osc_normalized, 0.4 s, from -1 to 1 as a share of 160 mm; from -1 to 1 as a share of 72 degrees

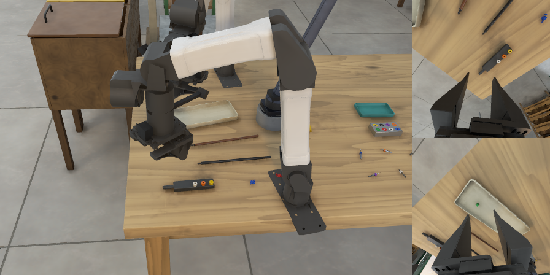R 301 -62 92, 3 0 -100, -55 -84 -2, 50. L 327 183 104, 0 -1 -100, -44 90 -1, 50. Camera 452 842 708, -21 -73 -64, -97 25 4

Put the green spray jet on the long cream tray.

[-0.013, -0.074, 0.107, -0.005, 0.004, -0.001, -0.33, 0.000, 0.000, 0.000, 0.000, 0.000, 0.000, -0.32]
